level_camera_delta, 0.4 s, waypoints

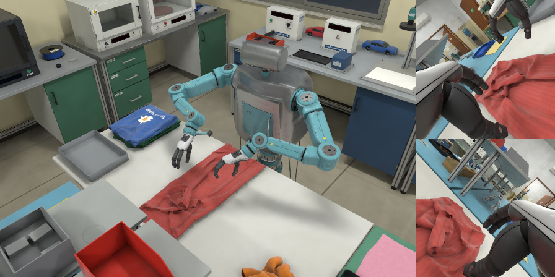R -167 1058 1221, -17 94 -30, -48 -34 -81, 70, tips 15 4 124, 21 90 125, 4 89 125. L 32 1065 1143, -29 95 -10, 90 31 31, 70, tips 15 -5 124, 21 -89 125, 4 -89 125. Base. Camera 1204, -3 60 80, 100 4 0

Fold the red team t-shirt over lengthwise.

R505508546497498502501t500500500i500500500m500500500 L464500470497476508501t500500500i500500500m500500500 B500500500
